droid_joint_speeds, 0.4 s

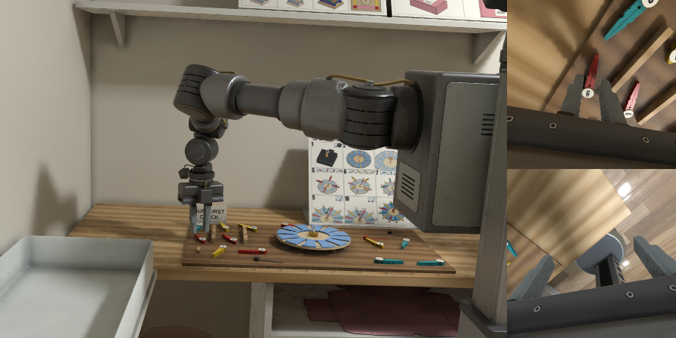R joints 134 43 -118 132 -71 25 -154, 402 -284 258, 0 0 -100, -50 -87 0, 110. L joints 98 57 -122 73 -67 12 -52, 520 562 43, 0 0 -100, 36 -93 0, 23. Torso joints 710. Camera -963 526 488, 98 -7 -19, -6 -100 5

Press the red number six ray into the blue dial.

[0.00, 0.00, 0.00, 0.00, 0.00, 0.00, 0.00, 0.00, -0.09, 0.00, 0.01, -0.01, 0.07, -0.03, 0.04, 0.79, 0.000]
